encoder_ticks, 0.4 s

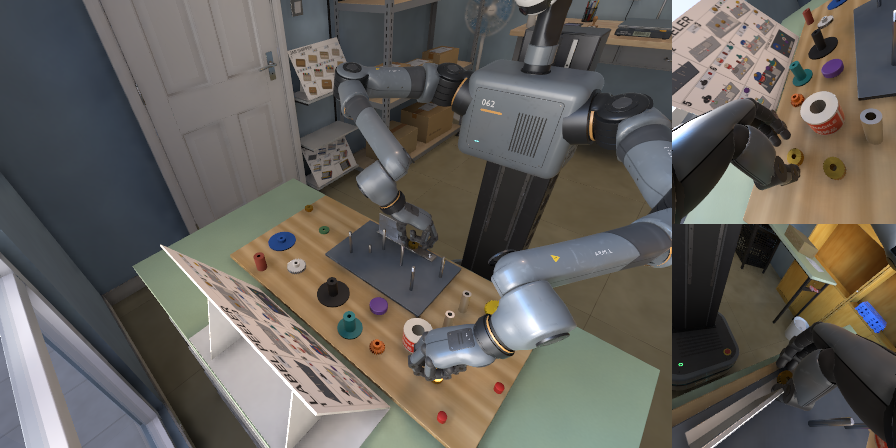R joints 85 61 -88 111 130 -59 -72, 443 -59 43, -2 -1 -100, -55 83 0, 28, tips 15 27 123, 25 67 124, 6 77 127, -13 41 62. L joints 67 52 -62 73 97 -54 -24, 708 180 57, 0 0 -100, -61 79 0, 38, tips 17 -20 124, 26 -74 125, 6 -75 125, -13 -40 67. Torso joints 606. Base. Camera 1032 289 662, -52 -57 -64, -70 71 -6
3016,2742,1048,3310,3530,1377,1224,28,15,27,123,25,67,124,6,77,127,-13,41,62,2806,2643,1343,2883,3150,1439,1772,38,17,-20,124,26,-74,125,6,-75,125,-13,-40,67,606,0,0,2048

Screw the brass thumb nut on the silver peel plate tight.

3014,2680,1070,3238,3539,1268,1088,30,13,24,123,25,68,124,6,71,125,-13,41,62,2807,2641,1344,2879,3151,1437,1770,38,17,-20,123,26,-75,125,6,-74,125,-13,-40,66,605,0,0,2049
